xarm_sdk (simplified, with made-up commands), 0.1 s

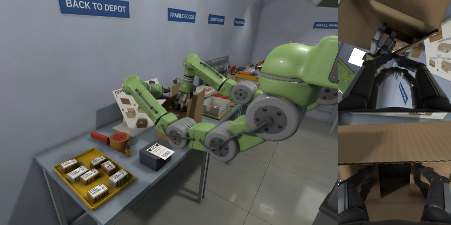R 667 -35 198, 12 5 -99, 38 -92 0, 96, tips 19 -56 146, 18 56 147, -18 57 147, -18 -57 147. L 679 80 282, 19 -90 -39, 86 35 -37, 0, tips 17 0 143, 18 -6 147, -18 -4 145, -18 5 145. Base. Camera -86 664 614, 71 -56 -41, -61 -79 3
right.set_servo_cartesian([666.8, -35.5, 198.1, -179.8, -7.2, 22.4])
right.set_gripper_position(644)
right.move_thumb(18.5, -55.8, 146.5)
right.move_index(18.4, 55.8, 147.0)
right.move_middle(-18.4, 56.6, 146.7)
right.move_ring(-18.4, -56.7, 147.1)
left.set_servo_cartesian([678.5, 79.9, 282.4, -136.6, 57.5, 150.5])
left.set_gripper_position(0)
left.move_thumb(16.9, 0.3, 143.4)
left.move_index(18.4, -6.3, 146.9)
left.move_middle(-18.4, -4.4, 145.1)
left.move_ring(-18.4, 4.7, 144.6)
base.move(0.0, 0.0, 0.0)

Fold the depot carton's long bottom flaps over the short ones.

right.set_servo_cartesian([667.9, -35.9, 195.6, -179.8, -7.3, 22.3])
right.move_thumb(18.5, -55.9, 146.4)
right.move_index(18.4, 55.1, 146.2)
right.move_middle(-18.4, 56.7, 146.2)
right.move_ring(-18.4, -56.1, 146.8)
left.set_servo_cartesian([679.0, 80.1, 278.4, -136.6, 57.1, 150.2])
left.move_thumb(18.9, -25.0, 126.4)
left.move_index(18.4, 36.7, 113.1)
left.move_middle(-18.4, 34.7, 113.9)
left.move_ring(-18.4, -33.6, 114.5)
base.move(0.0, -0.1, 0.0)
